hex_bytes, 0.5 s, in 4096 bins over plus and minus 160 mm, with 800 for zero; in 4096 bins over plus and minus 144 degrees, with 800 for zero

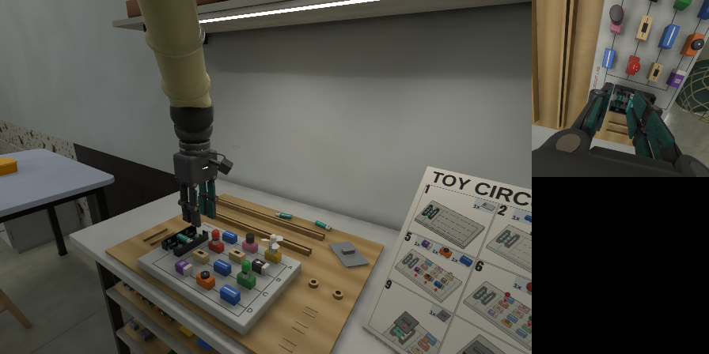R -151 304 572, -2 100 2, -59 1 -81, 34. Camera 1213, 0 35 94, 100 -1 0

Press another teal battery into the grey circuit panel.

B363267C4806799835B24
